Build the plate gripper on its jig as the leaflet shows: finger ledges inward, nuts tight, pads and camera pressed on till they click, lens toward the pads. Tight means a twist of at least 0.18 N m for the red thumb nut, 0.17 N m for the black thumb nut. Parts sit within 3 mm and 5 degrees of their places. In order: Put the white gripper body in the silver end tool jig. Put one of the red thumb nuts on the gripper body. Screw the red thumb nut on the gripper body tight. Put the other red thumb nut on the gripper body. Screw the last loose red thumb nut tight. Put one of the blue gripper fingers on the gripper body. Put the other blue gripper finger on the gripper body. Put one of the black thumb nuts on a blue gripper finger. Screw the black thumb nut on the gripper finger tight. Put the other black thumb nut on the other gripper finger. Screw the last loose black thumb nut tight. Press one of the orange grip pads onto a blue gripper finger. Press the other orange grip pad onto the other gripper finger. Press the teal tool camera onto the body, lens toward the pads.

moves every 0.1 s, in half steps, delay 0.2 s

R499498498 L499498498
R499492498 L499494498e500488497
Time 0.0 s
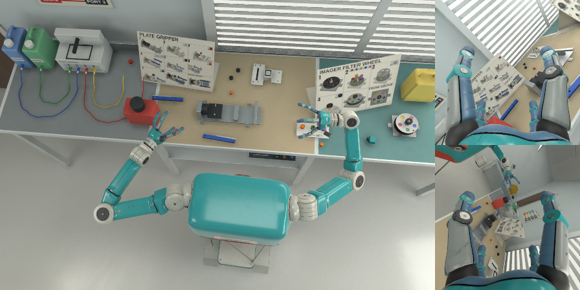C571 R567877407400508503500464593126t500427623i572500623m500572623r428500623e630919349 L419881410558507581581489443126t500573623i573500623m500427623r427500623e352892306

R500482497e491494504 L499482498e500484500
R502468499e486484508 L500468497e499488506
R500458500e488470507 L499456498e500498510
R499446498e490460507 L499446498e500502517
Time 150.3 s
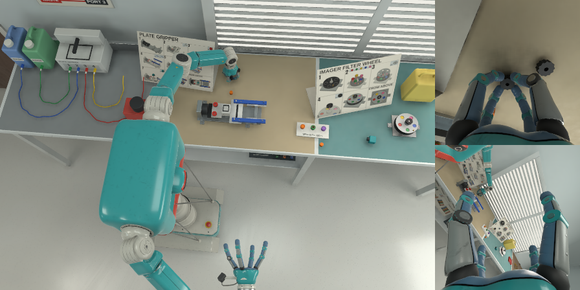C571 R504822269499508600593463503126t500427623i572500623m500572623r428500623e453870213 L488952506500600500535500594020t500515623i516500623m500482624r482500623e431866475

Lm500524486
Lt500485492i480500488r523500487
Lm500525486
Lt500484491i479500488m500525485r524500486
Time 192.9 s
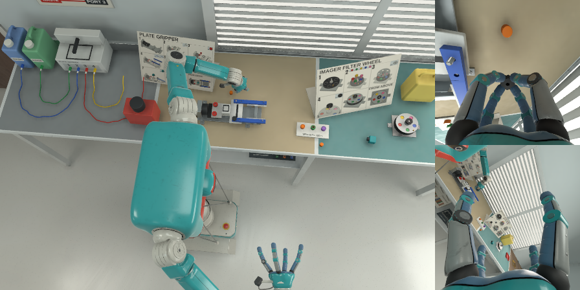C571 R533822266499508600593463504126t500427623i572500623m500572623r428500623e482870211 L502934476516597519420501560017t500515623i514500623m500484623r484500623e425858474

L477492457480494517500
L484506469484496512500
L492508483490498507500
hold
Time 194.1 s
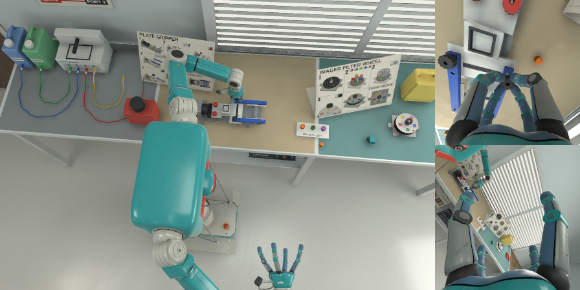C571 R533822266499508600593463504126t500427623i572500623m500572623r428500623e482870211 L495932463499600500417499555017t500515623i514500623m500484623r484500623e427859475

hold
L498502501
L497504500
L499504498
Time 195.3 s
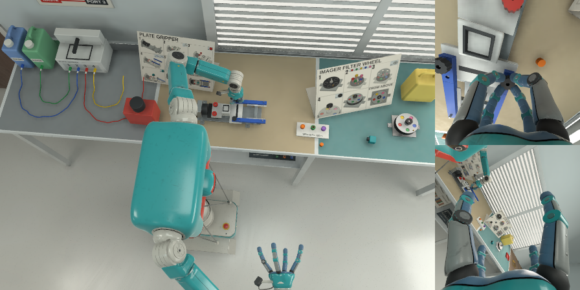C571 R533822266499508600593463504126t500427623i572500623m500572623r428500623e482870211 L495936463499600500417499555017t500515623i514500623m500484623r484500623e427860474

L498500501500564500500
L498500501500590500500
L500500500500602500500
L500500500500608500500
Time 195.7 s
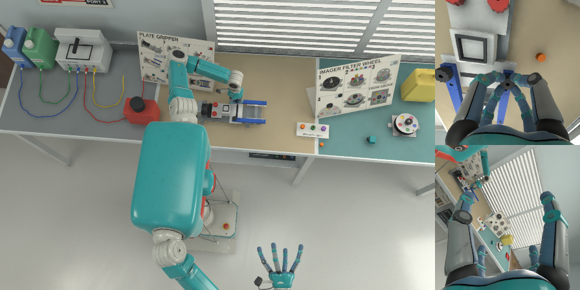C571 R533822266499508600593463504126t500427623i572500623m500572623r428500623e482870211 L495936463500600500438500578017t500515623i514500623m500484623r484500623e429856476

L500500500500610500500
L500500500500610500500
L500498500500610500500
L499498498500610500500
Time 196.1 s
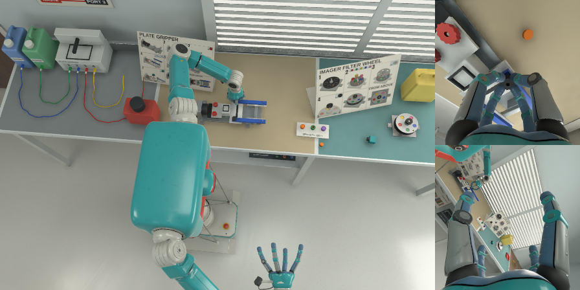C571 R533822266499508600593463504126t500427623i572500623m500572623r428500623e482870211 L494936463500600500513500599017t500515623i514500623m500485623r484500623e433848479

L499500498501608502500
L500500497501610502500
L499498498500610500500t500484490i477501486
L499498498498610501500
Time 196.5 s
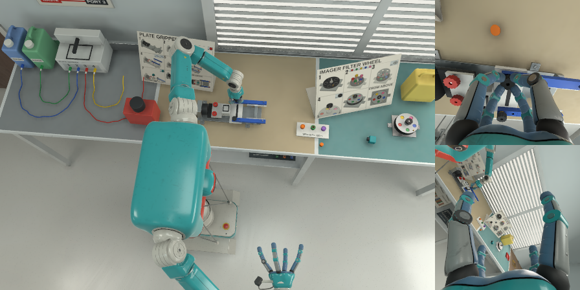C571 R533822266499508600593463504126t500427623i572500623m500572623r428500623e482870211 L495936463500600500581500559017t500515623i515500623m500485623r484500623e438840480

L499500498501608502500
L499500498500608500500
L499498498500608500500
L499498498501608502500
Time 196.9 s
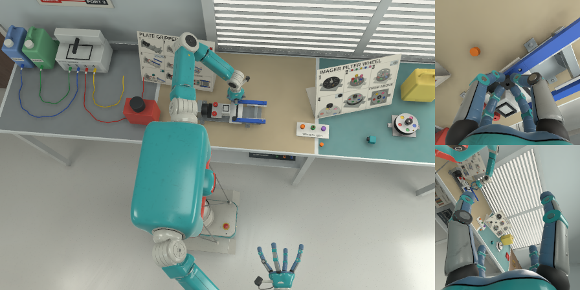C571 R533822266499508600593463504126t500427623i572500623m500572623r428500623e482870211 L495936463500600500598500481017t500515622i515500623m500484623r484500623e443835481

L499500498501608502500
L499500498500610500500
L499498498500608500500
L499498498500610500500
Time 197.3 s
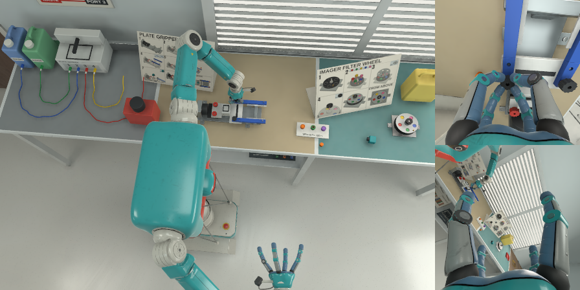C571 R533822266499508600593463504126t500427623i572500623m500572623r428500623e482870211 L495936463499600500554501416017t500515622i515500623m500484623r484500623e446831481

L499500498501610502500
L499500498501608502500
L499498498500608500500
L500498500500610500500
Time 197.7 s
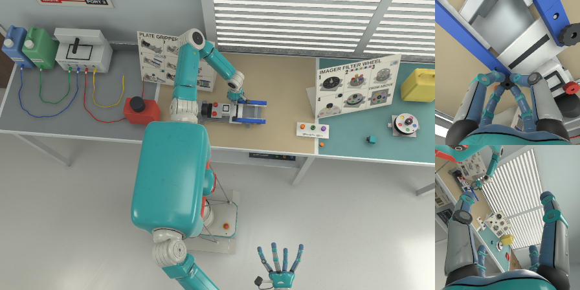C571 R533822266499508600593463504126t500427623i572500623m500572623r428500623e482870211 L495936463500600501475501403017t500515622i515500623m500484623r484500623e449829480

L500500500501610502500
L500498500501608502500
L500498500500606500500
L500500500500596500500
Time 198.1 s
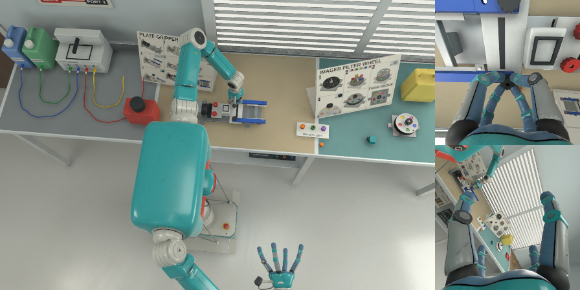C571 R533822266499508600593463504126t500427623i572500623m500572623r428500623e482870211 L495936463500600501413500451017t500515622i514500623m500484623r484500623e451827480

L500498500500578500500
L500498500500546500500
hold
hold
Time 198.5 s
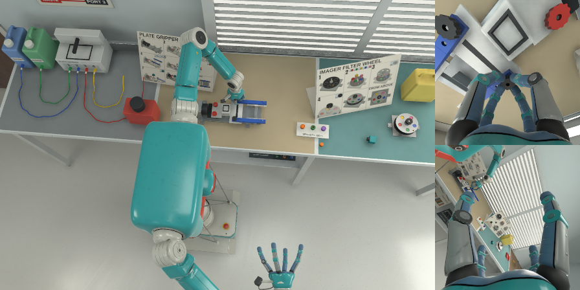C571 R533822266499508600593463504126t500427623i572500623m500572623r428500623e482870211 L494936463500600500401500514017t500515622i515500623m500484623r484500623e452826480

hold
L500498500500494500500t500492496i488501494m500512494r513501494
L500496500500486500500t500499500i499500500m500501500r501500500
L500496500500468500500t500501500i501500500m500499500r499500500
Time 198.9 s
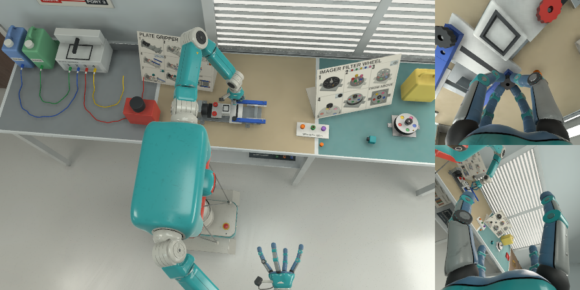C571 R533822266499508600593463504126t500427623i572500623m500572623r428500623e482870211 L494936463500600500401500516017t500515622i515500623m500484623r484500623e452826480

L500498500500448500500t500502500i502500500m500498500r498500500
L500498500500422500500t500503499i503500499m500497499r497500499
L500498500500402500500t500504499i506500499m500495499r496500499
L498498501499392498500t500505500i507500500m500496500r496500500
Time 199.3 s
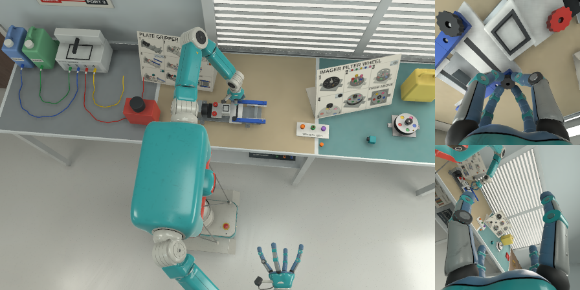C571 R533822266499508600593463504126t500427623i572500623m500572623r428500623e482870211 L495936463500600500401500486023t500518623i517500623m500482623r481500623e452826480

L498498501499390498500t500503500i504500500
L498498501500388500500t500501501
L497498500500390500500e488516501
L497498500499388498500m500499500
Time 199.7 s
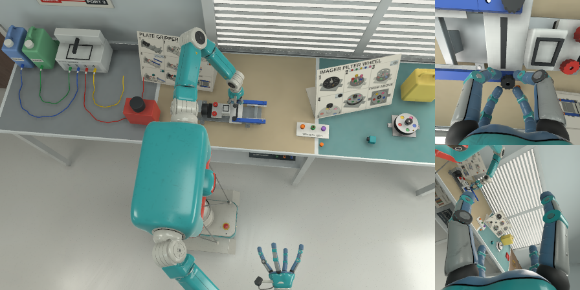C571 R533822266499508600593463504126t500427623i572500623m500572623r428500623e482870211 L495936463500600500442500419031t500523622i523500623m500478623r477500623e450827480

L497498500499390498500
L500496500500390500500
L500498500500388500500
L498498501499388498500
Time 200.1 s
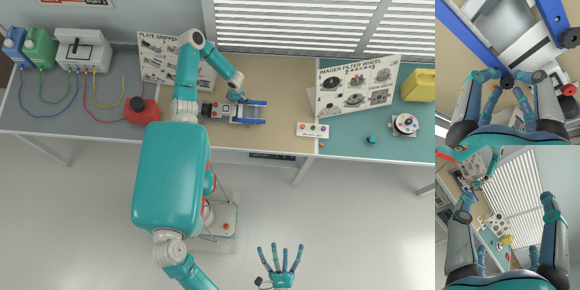C571 R533822266499508600593463504126t500427623i572500623m500572623r428500623e482870211 L494935463500600500520500402031t500523623i523500623m500478623r477500623e448830481

L498498501499390498500
L498498501500390500500
L500498500500390500500
L500498500500388500500e476524501
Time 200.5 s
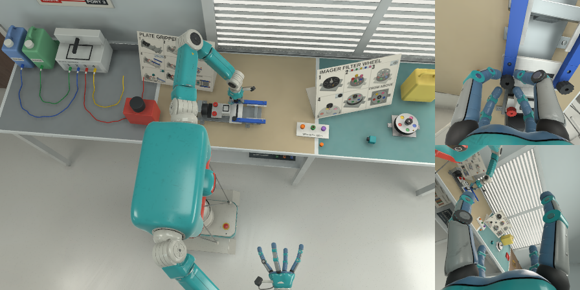C571 R533822266499508600593463504126t500427623i572500623m500572623r428500623e482870211 L495936463500600499586500449032t500522623i523500623m500477623r477500623e445832481

L497498500499390498500
L497498500499390498500
L499498498500388500500
L500498500500390500500
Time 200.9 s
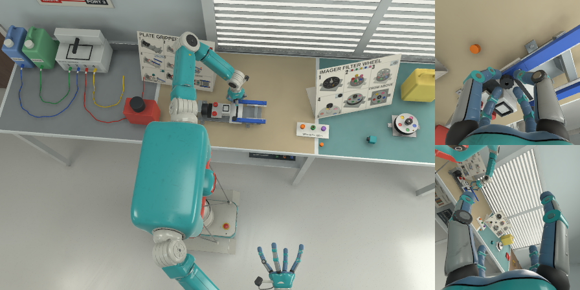C571 R533822266499508600593463504126t500427623i572500623m500572623r428500623e482870211 L494936463500600499596500529032t500522623i523500623m500477623r477500623e440838481

L498498501500390500500
L498498501500390500500
L498498501500390500500
L499498498499388498500
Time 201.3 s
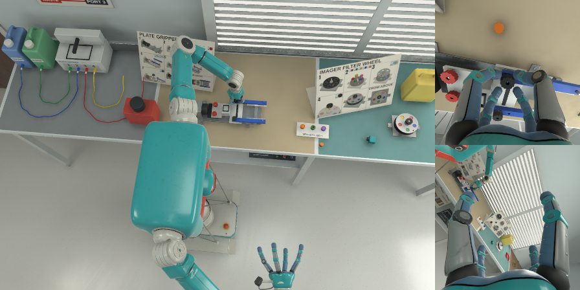C571 R533822266499508600593464504126t500427623i572500623m500572623r428500623e482870211 L495936463500600500543500590032t500522623i523500623m500477623r477500623e435844480

L500498500499388498500
L498498501500388500500
L498498501500394500500
L499498498500412500500
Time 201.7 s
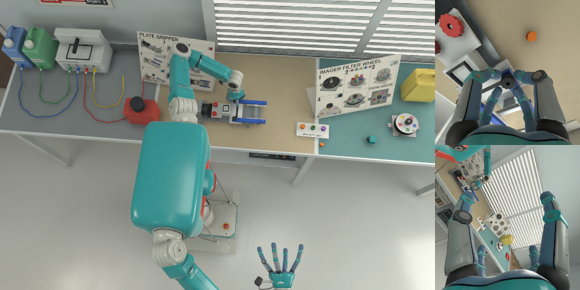C571 R533822266499508600593463504126t500427623i572500623m500572623r428500623e482870211 L495936463500600500462501593032t500522623i523500623m500477623r477500623e430853477

L499498498500436500500
L500496500500466500500
hold
hold
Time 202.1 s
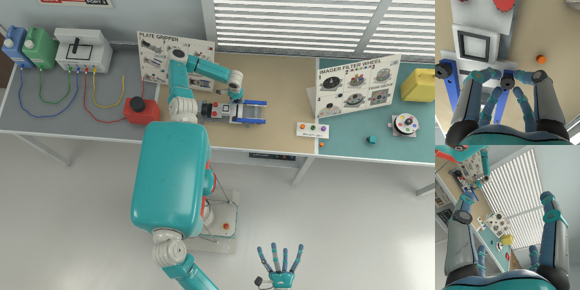C571 R533822266499508600593463504126t500427623i572500623m500572623r428500623e482870211 L495936463500600500418500557032t500522623i523500623m500477623r477500623e427859475

hold
L498498501500506500500t500495500i496500500m500504500r505500500
L498498501500514500500
L499500498500530500500t500495500i496500500m500504500r505500500
